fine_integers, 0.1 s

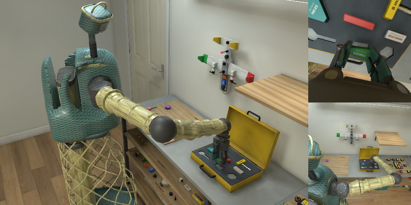R 702 -460 104, 0 -1 -100, 33 -94 1, 51. Base. Camera 81 -1703 1188, 17 87 -46, 98 -20 -2
70250,-46003,10436,30898,5210,-20,5107,0,0,0

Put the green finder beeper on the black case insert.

70270,-45963,10329,30909,5228,-20,4150,6,0,4
